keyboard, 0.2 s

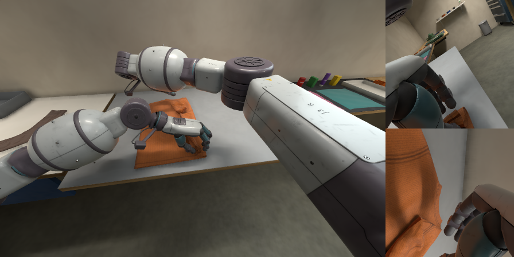R -119 328 661, 83 55 11, -31 28 91, 33, tips 21 31 153, 30 84 155, 6 84 154. L 21 388 320, 34 94 5, -93 35 -13, 28, tips 21 -34 153, 30 -82 155, 6 -83 154. Base. Head -8 42. Camera 1226, 0 67 74, 100 0 0

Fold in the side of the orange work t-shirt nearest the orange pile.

R> a9 r6 s3 x1 L> a3 s1 k1 j4
